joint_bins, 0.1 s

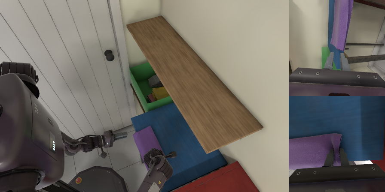R joints 28 26 -49 82 -62 -50 108, 473 -97 818, 18 11 -98, -3 -99 -12, 16. L joints -27 18 -44 90 48 11 -72, 365 124 830, 96 0 -27, -27 0 -96, 18. Torso joints 848. Base. Camera 335 -364 1800, 20 58 -79, 93 -38 -5

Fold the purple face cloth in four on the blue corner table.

128 128 128 128 128 128 128 20 128 128 128 128 128 128 128 42 128 128 128 128
